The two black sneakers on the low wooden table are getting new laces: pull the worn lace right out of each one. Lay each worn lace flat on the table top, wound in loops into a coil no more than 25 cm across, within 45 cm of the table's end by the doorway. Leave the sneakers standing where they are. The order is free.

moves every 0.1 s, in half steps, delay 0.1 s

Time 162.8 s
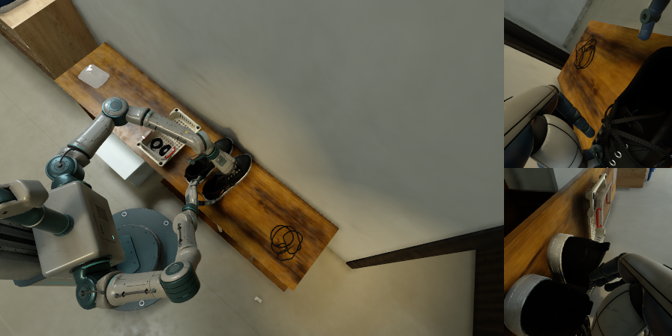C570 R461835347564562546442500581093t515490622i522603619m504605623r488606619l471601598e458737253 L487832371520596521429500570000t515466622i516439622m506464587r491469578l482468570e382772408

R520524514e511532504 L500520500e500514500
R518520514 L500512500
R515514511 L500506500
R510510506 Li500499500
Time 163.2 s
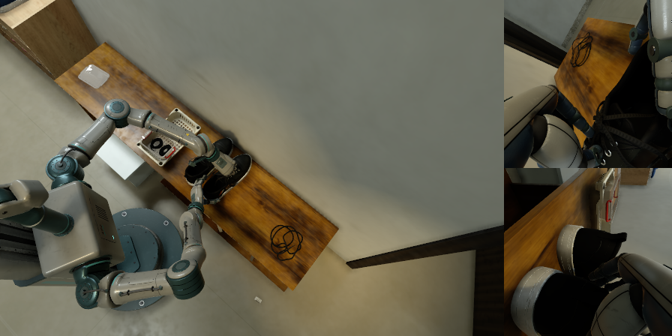C570 R467842350564561546442500581093t515490622i522603619m504605623r488606619l471601599e461744255 L487837371520596521429500570000t515466622i516439622m506464587r491469578l482468570e382774408

R507504503
R502502502
hold
hold
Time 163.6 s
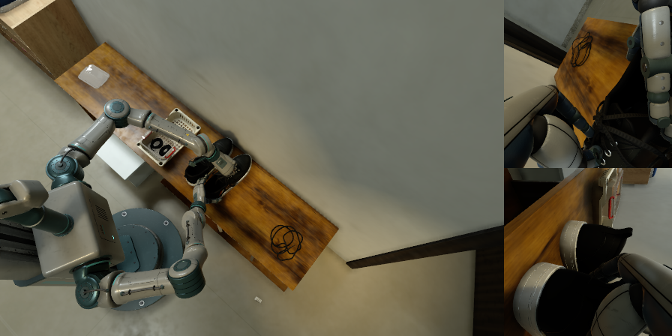C570 R468844351564561546442500581093t515490622i522603619m504605623r488606619l471601599e461746256 L487838371520596521429500570000t514466622i516439622m506464587r491469578l482468570e382774408

Rt500506500i500495502m500494500r500494500l501496502 Lt501495500i501504499
Rt500512500i500489503m500488500r500488500l501492504
Rt500512500i500489503m500488500
Rt500511500i500499500m500489500r500490499l500494503 Lt501493500i499496501
Rt500512500i500503499m500503500r500489500l500493503
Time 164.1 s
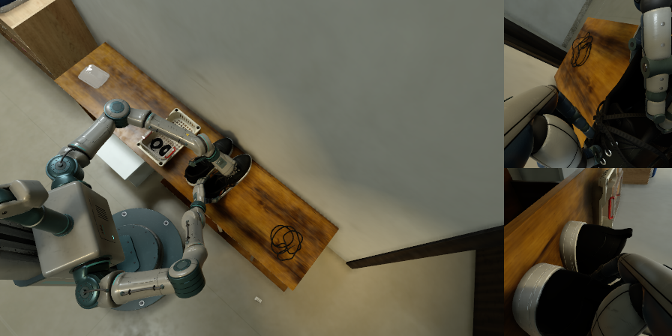C570 R468844351564561546442500581080t515501622i522596621m504596623r488595620l472595602e461746256 L487837371520596521429500570000t514465623i516441622m506464587r491469578l482468570e382774408

Rt500507500i499500500m501500500r500494500l500495502 Lt501493499
Rt500504500i499495501m500496500r500501500l500499500 Lt502491499i501503500
Rt501510500i499490502m500491500r500502500
Rt501516499i500489502m500490500 Lt502490498i500505499
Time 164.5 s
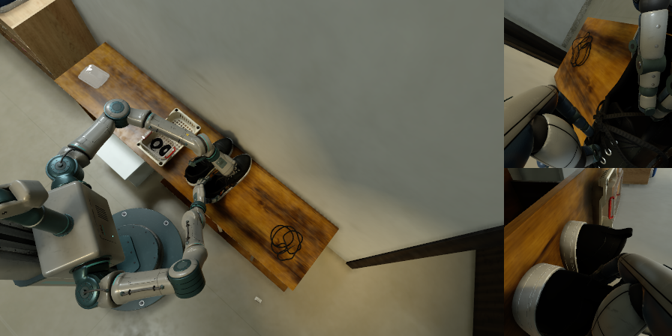C570 R468844351564561546442500581076t515506622i521597621m504597623r488587620l472589604e461746256 L487837371520596521429500570000t513464624i516437622m506464587r491469578l482468570e382774408

Rr500499500 Lt502489498i500505499
Rt501517499r500498500l500499500 Li500505499
Li501505499
Rm500491500r500498500 Lt503489496i501503499
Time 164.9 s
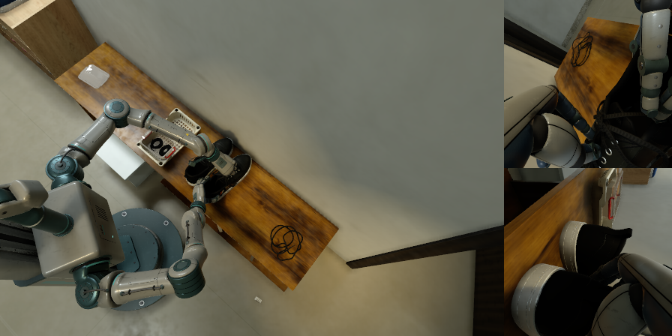C570 R468843351564561546442500581074t515506622i521595622m504595623r488588620l472590604e461746256 L487837371520596521429500570000t513463625i517443621m506462588r491469578l482468570e382774408

Rr500499500 Lt503481492i501509497m500502496r500501497l501500498
Rr500501500 Lt504474489i502515494r500501496l502501496
L500508498498500500500t505473488i503515493m500502496r500501496
Li503514494m500502496r500501496l502500496
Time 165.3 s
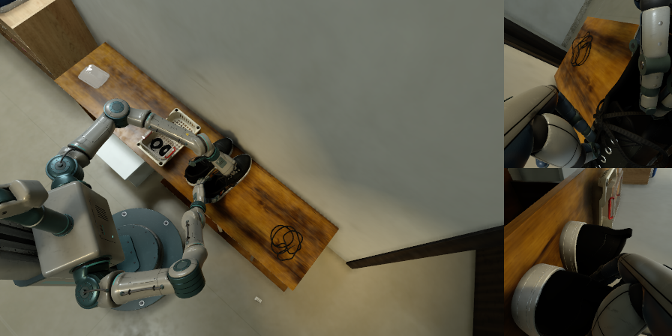C570 R468843351564561546442500581074t515506622i521595622m504595623r488587620l472589604e461746256 L487837372520596521429500570000t513461624i517448620m506462587r491469577l482468569e382774408

Lr500501496l502500496
Rr500499500 Li502512495m500502496r500501496l501501496
Lr500501496l501501496
Lm501502496r500501496l500500497
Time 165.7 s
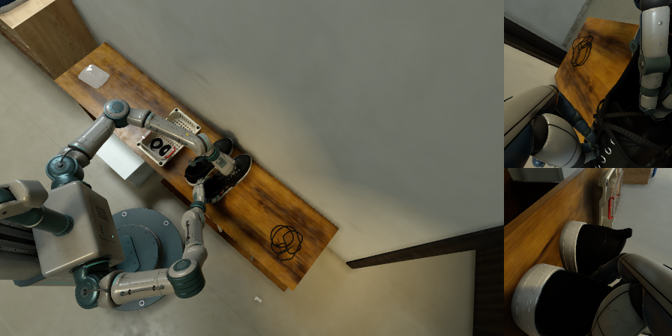C570 R468843351564561546442500581074t515506622i521595622m504595623r488588620l472589604e461746256 L487837372520596521429500570000t512461624i519450619m506462585r492471572l484469563e382774408

L501506496t506473489i499511495m501502496r500501496l501500497
Lr500501496l500500498
Li500512494m500502496r500500496l500499498
Lt508477491i502509496m500502496
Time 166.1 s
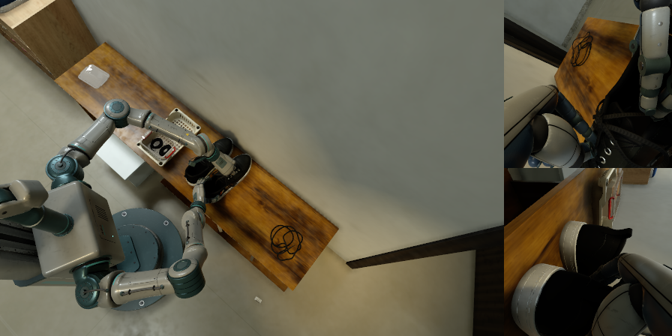C570 R468843351564561546442500581074t515506622i521595622m504595623r488587620l472589604e461746256 L487837371520596521429500570000t509459623i518453618m506461584r492472568l484470559e382774408

Lt507484495i500503499m500502495r500499498l501499501
Lt507485495i500502499m500502497r500499501l501500504
L500504498t507484495i500503499r500499502l500500505
Lt508483494i501504498
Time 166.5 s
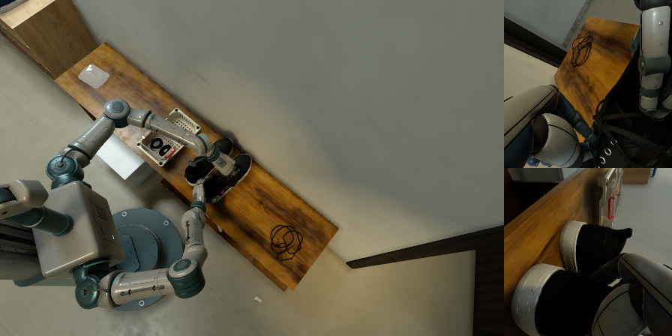C570 R468843351564561546442500581074t515506622i521595622m504595623r488587620l472589604e461746256 L487837371520596521429500570000t508459623i518453618m506460583r492471566l483469558e382774408

Lt508482494i501505498
Lt508481493i501506497l501500501
Lt508479492i501508497r499500498l501500500
Lt508478491i501509496m501503497r499500497l501500499
Lt508477491i501510496m501503496r500500496
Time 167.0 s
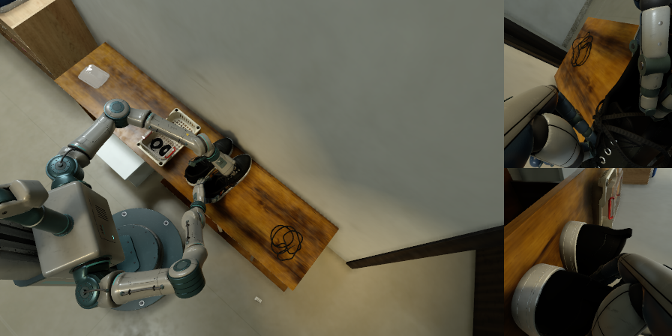C570 R468843351564561546442500581074t515506622i521595622m504595623r488587620l472589604e461746256 L487837371520596521429500570000t508458623i519453618m506460583r492470568l483469561e382774408

Lt509476490i502511495l501500499
Lt509475489i502512494m500502496r500500496l501500499
L500498498m500502496l501500499
L500486500t509480492i502508496l500500499
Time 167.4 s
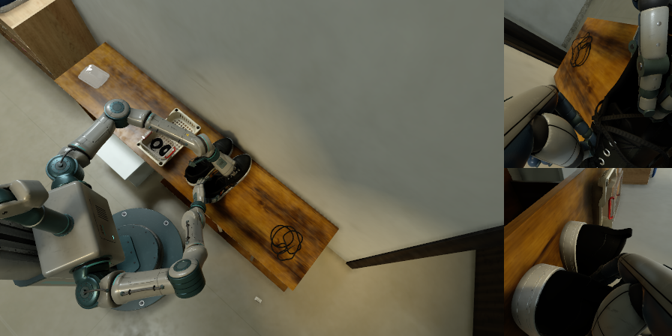C570 R468843351564561546442500581074t515506622i521595622m504595623r488587620l472589604e461746256 L487838371520596520429500570000t508456622i518454618m506460581r492471566l483469559e382774408

L500474500t508485495i500503499m501503496
L500468500t508487496i500502499
L500472502m500503497
L500484502m500503497l501500501
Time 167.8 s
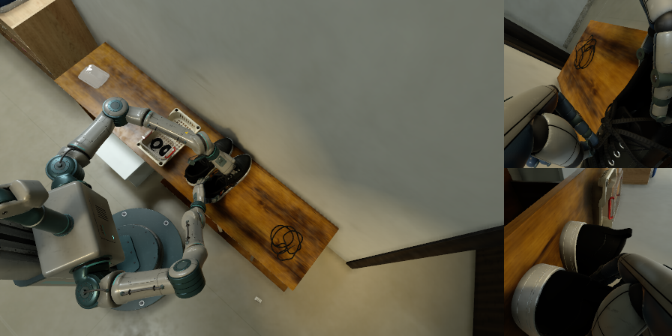C570 R468843351564561546442500581074t515506622i521595622m504595623r488587620l472589604e461746256 L487833371520596520429500570000t508456622i518454618m506460581r492471564l482469557e382772408

L500492500
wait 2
L502500500
L502498500
L500484498498496500500
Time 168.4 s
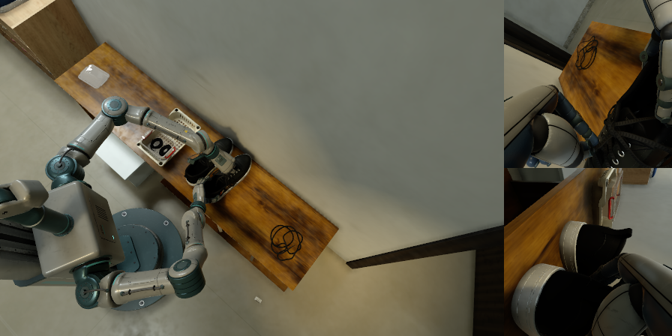C570 R468843351564561546442500581074t515506622i521595622m504595623r488587620l472589604e461746256 L487831371520596520429500570000t508456623i518454618m506460581r492471564l483469557e382771409

L498468498496490499500e495494503
L497444497493484497500
L497424497491480498500
L497412495489478498500t508486495i500503499
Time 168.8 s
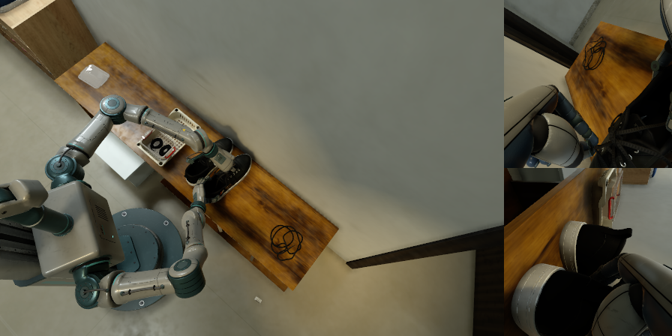C570 R468843351564562546442500581074t515506622i521595622m504595623r488587620l472589604e461745256 L487823371520596519424503565000t508456623i518454618m506460581r492471564l483469557e380769410

L497412495487476499500t508484494i501505498l501500500e491466504
L495412497489476498500t508482493i501506497e489472505
L495410495489478498500t509481492i502508496
L497410495489478498500t509479491i502510495
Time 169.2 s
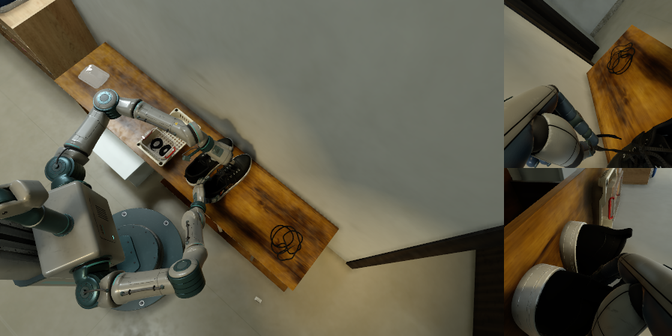C570 R468843351564562546442500581074t515506622i521595622m504595623r488587620l472589604e461746256 L486804369518597514414509550000t508456622i518454618m506460581r492471564l483469557e377761411

L497414495490476500500t509481492i502508496
L497418495490476500500t508483493i501506497e497468497
L497424497489478498500t508487496i500502499e497476497
L500434500489478498500
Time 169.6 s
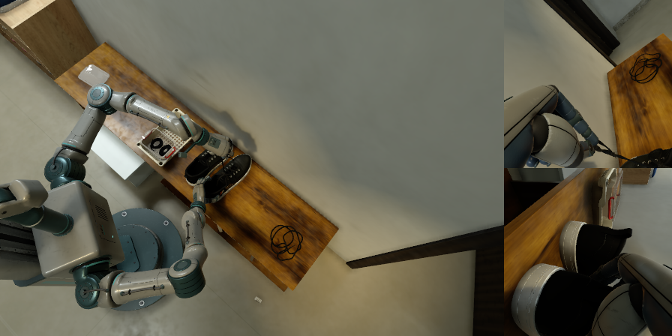C570 R468843351564561546442500581074t515506622i521595622m504595623r488587620l472589604e461746256 L484785368517598509407513533000t508456622i518454618m506460581r492471564l483469557e377753411

L500444500489478498500
L500460500492482500500
L500474500496488499500
L502488500l501500501
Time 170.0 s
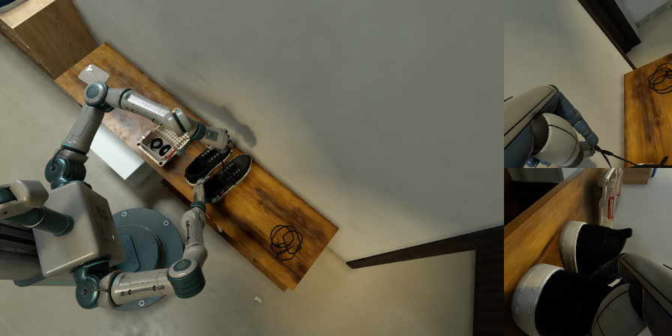C570 R468843351564561546442500581074t515506622i521595622m504595623r488587620l472589604e461746255 L484772368517598504403516517000t508456622i518453618m506460581r492471564l483469557e376748409

hold
hold
hold
L500502502498500500500
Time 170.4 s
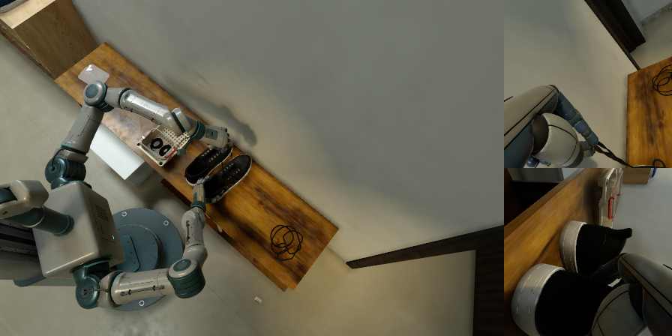C570 R468843351564561546442500581074t515506622i521595622m504595623r488587620l472589604e461746255 L484771367518598504403517515000t508456622i518453618m506460581r492471564l483470557e377747409

hold
L500500500
hold
hold
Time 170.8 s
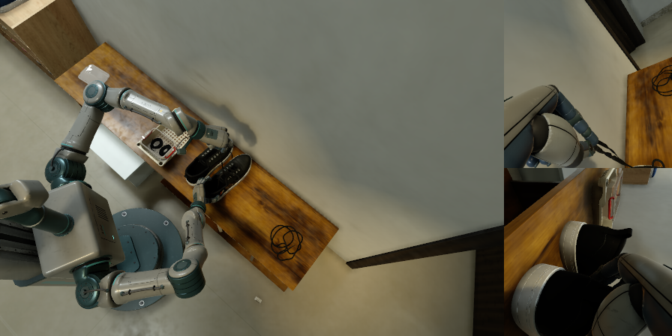C570 R468843351564561546442500581074t515506622i521595622m504595623r488587620l472589604e461746255 L484771368517598503402517514000t508456622i518453618m506460581r492471564l483470557e376747409

hold
Ri500492501m499491500r500501500
hold
hold
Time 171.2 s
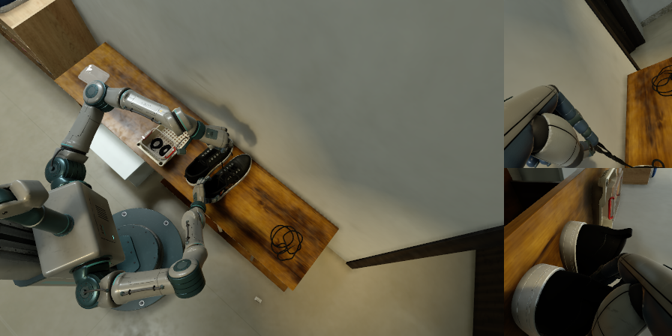C570 R468843351564561546442500581074t515506622i521595622m504595623r488587620l472589604e461746255 L484771368517598503402517514000t508456622i518453618m506460581r492471564l483470557e376747409

hold
hold
hold
hold
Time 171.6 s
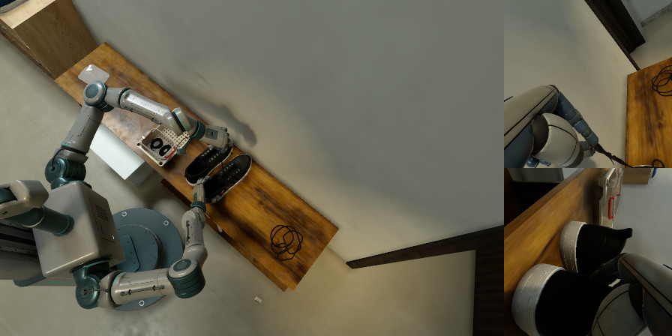C570 R468843351564561546442500581074t515506622i521595621m503595623r488588620l472589604e461746256 L484771368517598503402517514000t508456622i518453618m506460581r492471564l483470557e376747409

hold
hold
hold
hold
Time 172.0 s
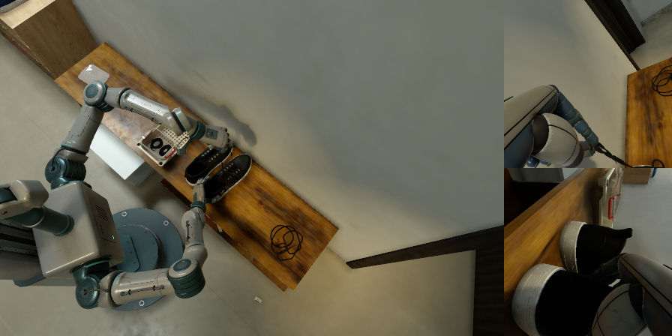C570 R468843351564561546442500581074t515506622i521595621m503595623r488588620l472589604e461746256 L484771367517598503402517514000t508456622i518453618m506460581r492471564l483470557e376747409

hold
hold
hold
hold
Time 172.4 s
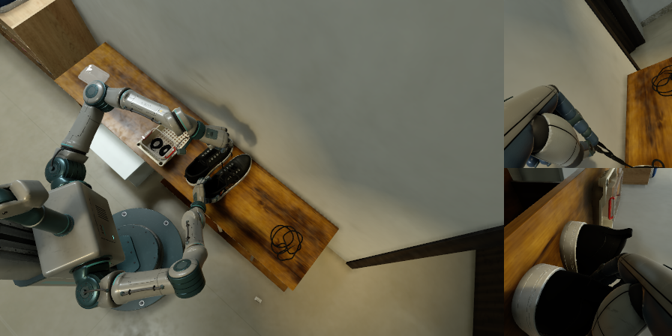C570 R468843351564561546442500581074t515506622i521595621m503595623r488588620l472589604e461746256 L484771368517598503402517514000t508456622i518453618m506460581r492471564l483470557e376747409

hold
hold
hold
L508508492498496498500
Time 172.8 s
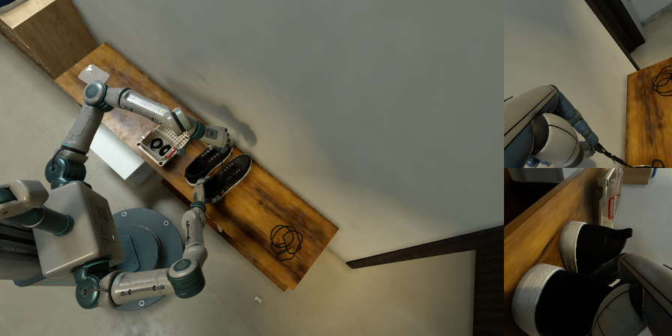C570 R468843351564561546442500581074t515506622i521595621m503595623r488588620l472589604e461746256 L484771368517598503402517514000t508456622i518453618m506460581r492471564l483470557e376747409

L520516479496490499500
L532530462492482500500e537502483
L542540451489474498500e548504477
L544550449487472497500t508486495i500503499
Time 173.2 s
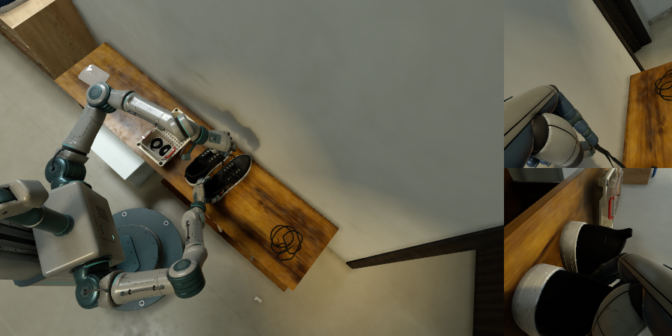C570 R468843351564561546442500581074t515506622i521595621m503595623r488588620l472589604e461746256 L488774363518598501402517506000t508456622i518453618m506460581r492471564l483470557e381747407

L540556450487472497500t509484494i501505498
L535568457487472497500t508483493i501507497
L531576464487472497500t509481492i502508496l501499500e540524477
L525580468487472497500t509479491i502510495e540534477
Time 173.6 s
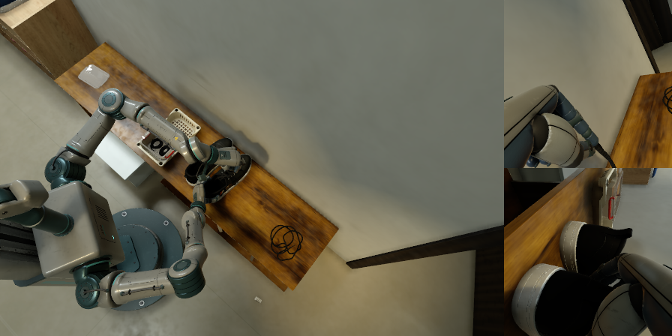C570 R468843351564561546442500581074t515506622i521595621m503595623r488588620l472589604e461746256 L497787352519598495403518483000t508456622i518454618m506460581r492471564l483470557e391748401

L524580470487472497500t509477490i502511495
L524580470489474496500t509479492i502509496
L522574472489476496500t509481492i502508496
Rt500516499m501491501r500499500 L517558478491480498500t508483493i501506497
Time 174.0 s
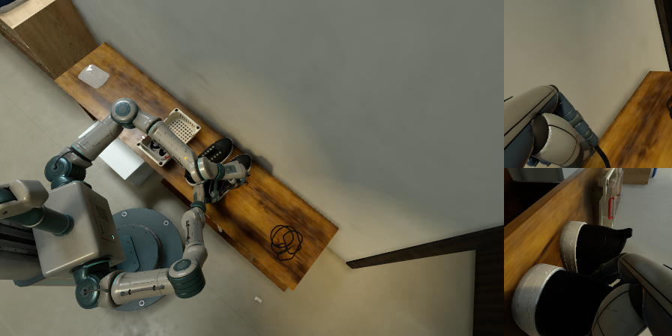C570 R468843351564561546442500581074t515506622i521595621m503595623r488588620l472589604e461746256 L503804345523597490409517462000t508456622i518454618m506460581r492471564l483469557e400754395

L511536485494486499500t508485494i501504498
L506518492498494498500t508487496i500503499r500500498e508516492
L502506500i500502499r500500499
hold
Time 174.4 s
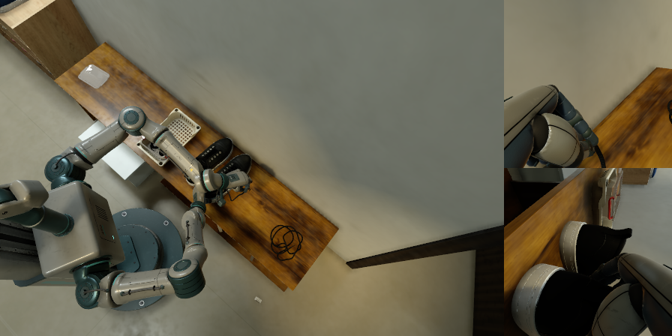C570 R468843351564561546442500581074t515506622i521595621m504595623r488587620l472589604e461746255 L506813341525596488414516452000t508456622i518454618m506460581r492471564l483469557e405759391

Ll501500501
Lt508485495i501504498r499500499
Lt508483493i501506497
Lt506499500i499495502m501503498r499500500l501500502
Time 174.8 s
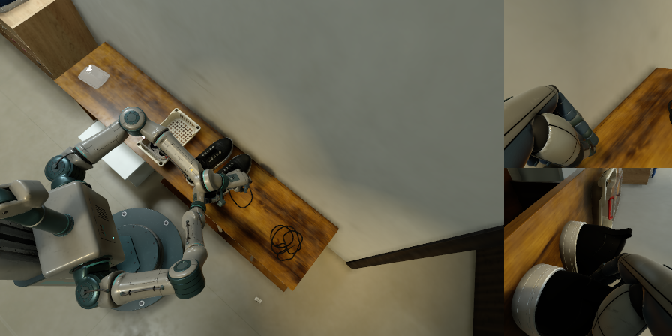C570 R468843351564561546442500581074t515506622i521595621m504595623r488587620l472589604e461746255 L506813341525596488414516452000t509456623i518453618m506460581r492471564l483469557e405759391

Lt506500499m501503501r499500505l501500507
Lm500504503r499499509l500500509
Lm500503504r500499509l500499509
Lt504496499m500503503r500499506l500499507
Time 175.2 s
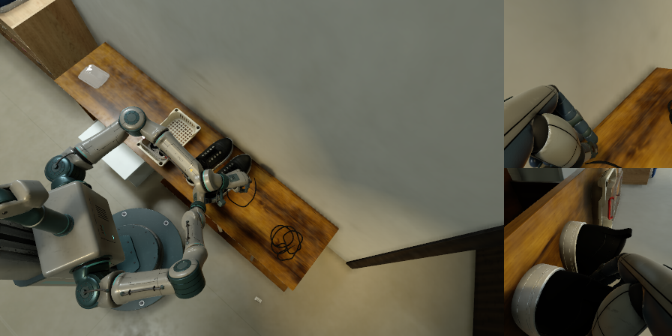C570 R468843351564561546442500581074t514506622i521595621m504595623r488587620l472589604e461746255 L506813341525596488414516452000t511459623i518451619m506462582r492470570l483469562e405759391

Lt503493498i500501500l500499504
Li500502499m500501500r499500500
Lm500501499r500500498l501500500
Lt501491497i500503499l501500499
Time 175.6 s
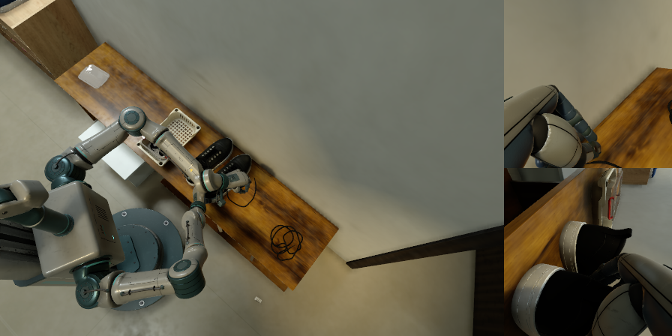C570 R468843351564561546442500581074t514506622i521595621m504595623r488587620l472589604e461746255 L506813341525596488414516452000t514460623i517449620m506464584r492469576l482469568e405759391

Lm500501498r500501497l501500498
Rt502527496i499486502m500487499 L497502507498498500500t501493497i500502499
Rt502533494i499483502m500485499 L494504518498496500500t501499498i499496501m500501501r500500501l500499501
Rt503536493i499480502m500482499r500495500l500498501 L488508536498494498500t501506499i499491502m500500503r500499503l500499502
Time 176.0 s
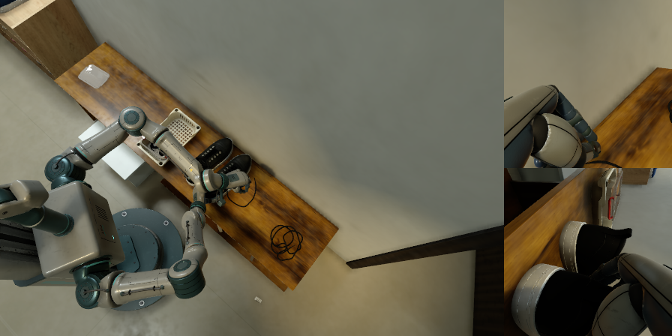C570 R468843351564561546442500581073t515506622i521595621m504595623r488587620l472589604e461746255 L506813342525596487414516451000t514459623i517449620m506464583r492470574l482469566e404759391

L481512553496490499500t501507500i499490503m500500504l500499504
Rr500495500 L474514565494486499500t500506500m500500502r500499502
Rr500503500 L471516572492486500500i499497501m500500501e456514541
L472518576492486500500m500500501
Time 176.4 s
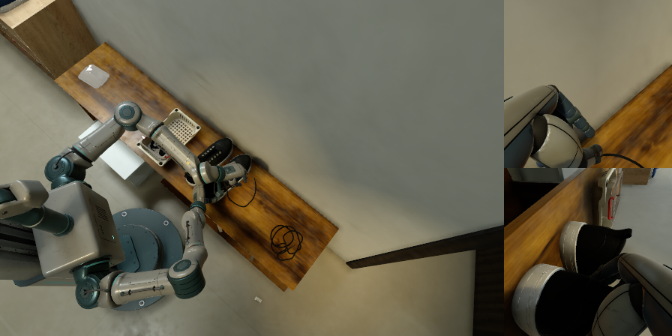C570 R468843351564561546442500581072t514507622i521594622m503595623r488582620l472587605e461746255 L502816352527595486418515445000t515466622i516438622m506464586r492469578l482468569e398759397

L472518576492484500500
R502502502500500500500r500497500 L470518577494484499500
L470516577494484499500
L475520569494486499500e457514526
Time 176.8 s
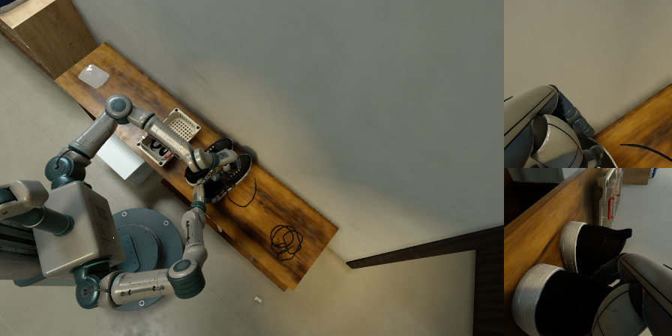C570 R468843351564561546441500581072t514507623i521595622m503595623r488585620l472587605e461746255 L495819369529594484425512435001t515467622i516438622m506464587r492468578l482468570e388761405

Rm501482499r500503500 L481524562494488499500
L489530543496492499500
L501536520498494498500
Rt502535492r500497500 L510540506
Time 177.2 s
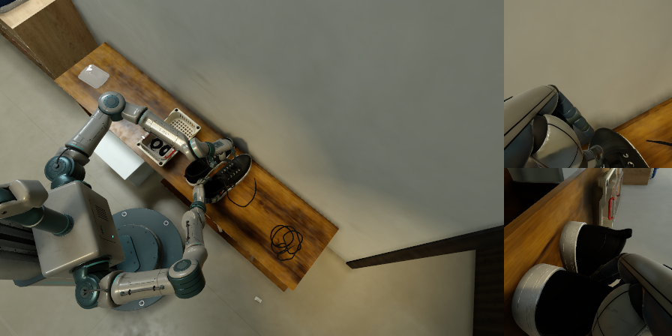C570 R468843351564561546441500581072t515507623i521595622m503595623r488584620l472587605e461746255 L491823381531593483431510428001t515467622i516438622m506464587r492468578l482468570e381764409

L512542497
L511534493
Rr500503500 L509522494
L505512497
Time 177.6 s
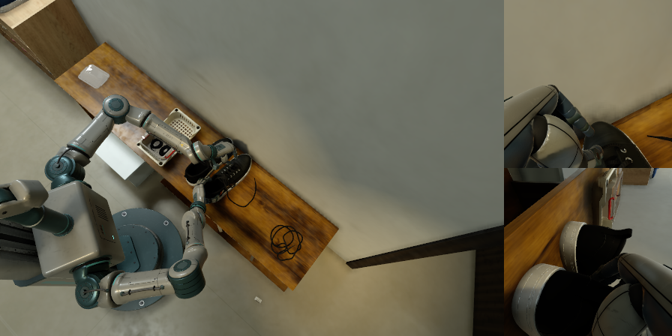C570 R468843351564561546441500581072t515507622i521595622m504595623r488583620l472587605e461746255 L493832382532593483432510427001t515467622i516438622m506464587r492468578l482468570e384767408

L502506500
Rr500496500
hold
Rr500498500
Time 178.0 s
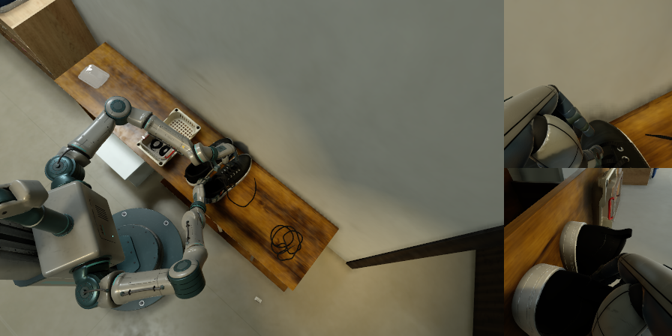C570 R468843351564561546441500581072t515507622i521595622m504595623r488586620l472587605e461746255 L494834382532593483432510427001t515467622i516438622m506464587r492468578l482468570e385768407

Rr500504500 L502502500
L504508501
L506516501
Rr500496500 L508524500498498500500
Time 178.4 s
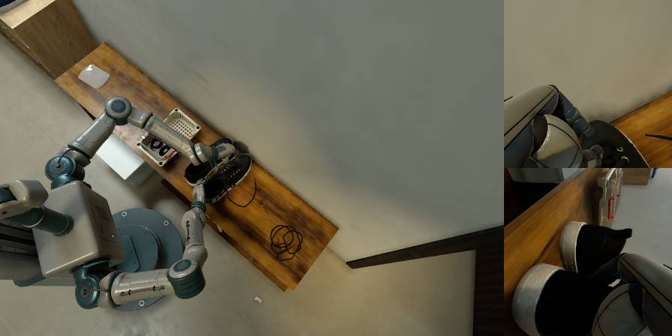C570 R468843351564561546441500581072t515507622i521595622m504595623r488584620l472587605e461746255 L494834382532593483432510427001t515467622i516438622m506464587r492468578l482468570e385768407

L510528498
L510526498
Rr500503500 L508520498
L506516499
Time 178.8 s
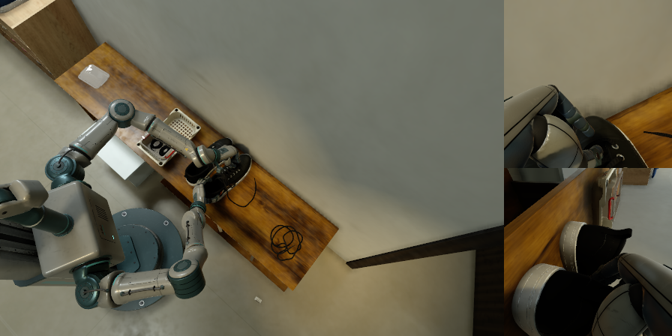C570 R468843351564561546441500581072t515507622i521595622m504595623r488582620l472587605e461746255 L496840382532593482433509426001t515467622i516438622m506464587r492468578l482468570e388770405

L504514499
Rr500499500 L504512499
Rr500496500
Lt499503501
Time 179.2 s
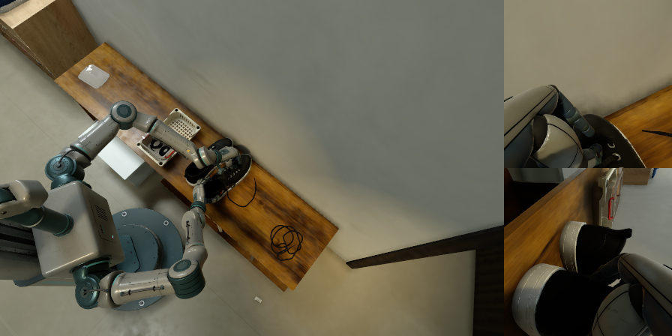C570 R468843351564561546441500581072t515507622i521595622m504595623r488585620l472587605e461746255 L497842381532593482433509426000t516465621i516438622m506464587r492468578l482468570e389772404

Rr500502500
Lt498504502
Lt498503502i500501500
Rr500499500 Lt499498501i501505499
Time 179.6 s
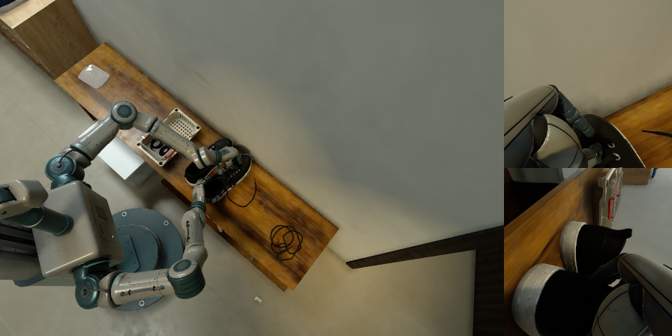C570 R468843351564561546441500581072t515507622i521595622m504595623r488584620l472587605e461746255 L498842381532593482433509426000t516465621i516438622m506464587r492468578l482468570e389772404

Rr500496500 Lt499497500
Lt499496500
Rr500502500 Li500502500
Lt499498501
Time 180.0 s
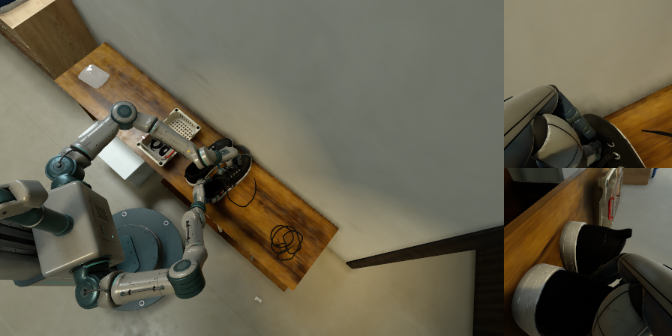C570 R468843351564561546441500581072t515507622i521595622m504595623r488582620l472587605e461746255 L497843381532593482433509426000t516460621i517442621m506464587r492468578l482468570e389772404

Lt499497501i500502500
Rr500499500 Lt499496500i501504499
Rr500496500 Lt499495500i501504499
Lt498495499i500504499
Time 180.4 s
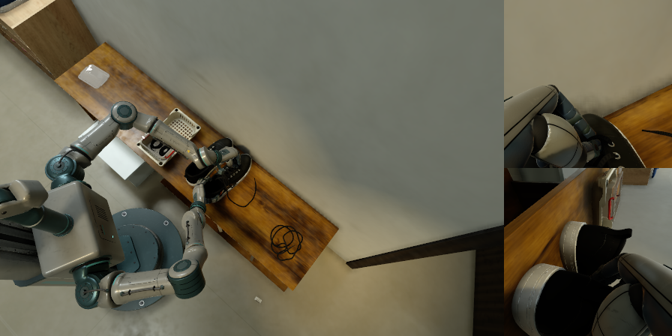C570 R468843351564561546441500581072t515507622i521595622m504595623r488585620l472587605e461746255 L497843381532593482433509426000t517459623i517444621m506463588r492468578l482468570e389772404

Rr500502500 Lt498494499i500503499
Li500504499
Li501504499
Rr500499500
